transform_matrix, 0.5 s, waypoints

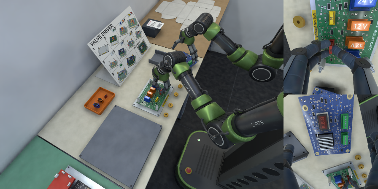R 451 -284 87, -1 0 -100, -94 35 1, 126, tips 0 -84 140, 12 83 142, -12 83 142. L 478 -23 32, -10 5 -99, 99 -9 -11, 1, tips 0 10 145, 12 -9 146, -12 -8 147. Base. Camera 283 507 766, 30 -50 -81, -88 -46 -5
right matrix: -0.351 -0.936 -0.006 0.451 -0.936 0.351 0.004 -0.284 -0.002 0.007 -1.000 0.087; gripper: 0.126; thumb: 0.000 -0.084 0.140; index: 0.012 0.083 0.142; middle: -0.012 0.083 0.142
left matrix: 0.092 0.990 -0.104 0.478 0.995 -0.087 0.047 -0.023 0.038 -0.108 -0.993 0.032; gripper: 0.001; thumb: 0.000 0.010 0.145; index: 0.012 -0.009 0.146; middle: -0.012 -0.008 0.147
base: 0.000 0.000 0.000

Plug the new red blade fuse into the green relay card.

right matrix: -0.351 -0.936 -0.006 0.451 -0.936 0.351 0.004 -0.284 -0.001 0.007 -1.000 0.087; index: 0.012 0.082 0.141
left matrix: 0.083 0.991 -0.106 0.479 0.996 -0.078 0.047 -0.022 0.038 -0.109 -0.993 0.029; gripper: 0.000; thumb: 0.000 0.003 0.143; index: 0.012 -0.003 0.143; middle: -0.012 -0.002 0.144
